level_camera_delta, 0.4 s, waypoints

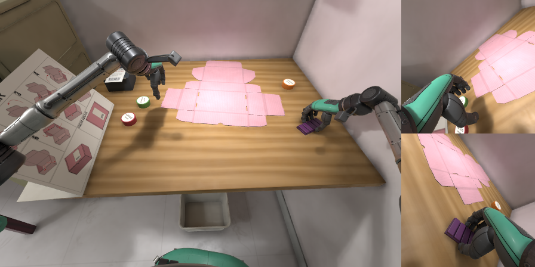R 427 508 467, 6 100 4, -49 -1 87, 40, tips 16 17 125, 21 73 126, 3 72 125, -13 67 121, -28 68 110. L -145 360 502, 0 99 10, -5 10 -99, 56, tips 15 -12 124, 21 -83 125, 4 -83 125, -13 -83 121, -28 -86 109. Base. Head 8 45. Camera 527, -1 77 64, 100 1 0

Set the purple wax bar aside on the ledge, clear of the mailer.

R495440502500501501512t499493500i500508500m500509500r500512501l500513500 L512537542503525499529t500515500i500487500m500485500r500486500l500489497 B500500500 E500500
